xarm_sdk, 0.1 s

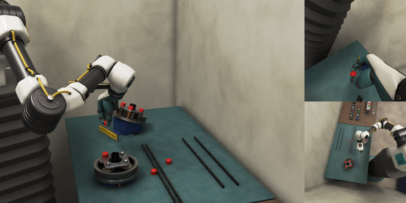R 305 -245 976, 1 4 -100, 13 99 4, 11, tips 16 33 124, 25 59 125, 7 60 125, -11 43 56, -22 41 51. Base. Camera -338 -1357 1491, 57 75 -33, 79 -61 -1
arm.set_servo_cartesian([305.4, -245.1, 976.1, 177.8, 0.2, 172.7])
arm.set_gripper_position(98)
arm.move_thumb(15.6, 33.4, 123.8)
arm.move_index(24.7, 59.2, 125.3)
arm.move_middle(7.0, 59.8, 125.0)
arm.move_ring(-10.5, 42.8, 55.7)
arm.move_little(-22.0, 41.4, 50.9)
base.move(0.0, 0.0, 0.0)

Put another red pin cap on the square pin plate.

arm.set_servo_cartesian([305.2, -244.8, 976.4, 177.8, 0.2, 172.7])
arm.set_gripper_position(0)
arm.move_thumb(18.6, 55.2, 115.1)
arm.move_index(21.7, 47.0, 120.5)
arm.move_middle(6.1, 48.9, 120.1)
arm.move_ring(-10.7, 43.0, 55.3)
arm.move_little(-21.2, 40.6, 51.9)
base.move(-14.9, -31.1, -1.1)
